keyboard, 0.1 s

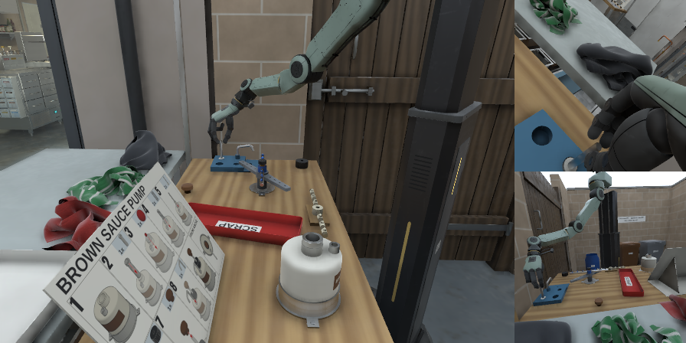R -161 418 1407, -7 100 -2, -97 -7 -22, 15, tips 20 39 149, 31 73 150, 8 73 150, -14 48 80. Base. Camera 531, 0 38 93, 100 -1 0

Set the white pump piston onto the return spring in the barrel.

> f1 x9 thumb 0 2 0 index 0 -2 0 middle 0 -2 0
